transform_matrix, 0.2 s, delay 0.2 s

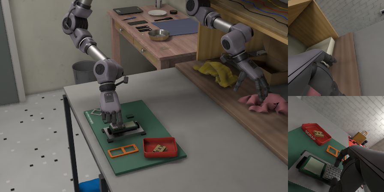R 353 -465 56, 3 -1 -100, 87 -49 4, 17, tips 15 24 109, 23 67 110, 5 45 63, -12 42 56, -28 40 51. L 642 -2 141, 1 -1 -100, -99 -14 -1, 96, tips 15 12 123, 26 -105 124, 5 -106 125, -16 -106 122, -40 -102 103. Base. Camera 1384 -1250 890, -65 59 -48, 68 74 -1
right matrix: 0.486 0.873 0.034 0.353 0.874 -0.486 -0.012 -0.465 0.006 0.036 -0.999 0.056; gripper: 0.017; thumb: 0.015 0.024 0.109; index: 0.023 0.067 0.110; middle: 0.005 0.045 0.063; ring: -0.012 0.042 0.056; little: -0.028 0.040 0.051
left matrix: 0.136 -0.991 0.009 0.642 -0.991 -0.136 -0.012 -0.002 0.013 -0.007 -1.000 0.141; gripper: 0.096; thumb: 0.015 0.012 0.123; index: 0.026 -0.105 0.124; middle: 0.005 -0.106 0.125; ring: -0.016 -0.106 0.122; little: -0.040 -0.102 0.103
base: 0.000 0.000 0.000

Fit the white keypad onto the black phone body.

right matrix: 0.486 0.873 0.037 0.354 0.872 -0.487 0.039 -0.465 0.052 0.014 -0.999 0.046; gripper: 0.002; thumb: 0.016 0.030 0.107; index: 0.023 0.060 0.108
left matrix: 0.136 -0.991 0.009 0.642 -0.991 -0.137 -0.012 -0.002 0.013 -0.007 -1.000 0.141
